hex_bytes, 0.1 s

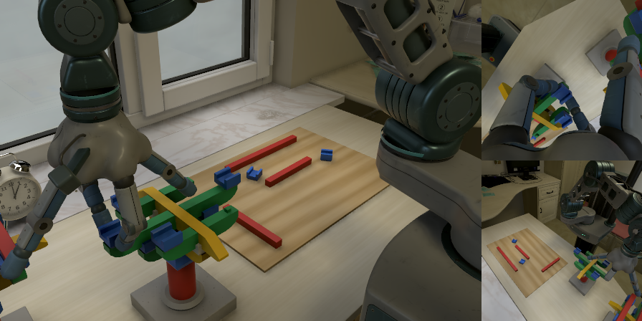R -155 359 441, 0 100 0, -68 0 73, 25, tips 0 -22 157, 119 0 142, 0 22 158, -116 0 145. Base. Camera 568, 0 51 86, 100 -1 0

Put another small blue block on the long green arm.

800800800800800800DDE800800800800800800800800800800800800800800800
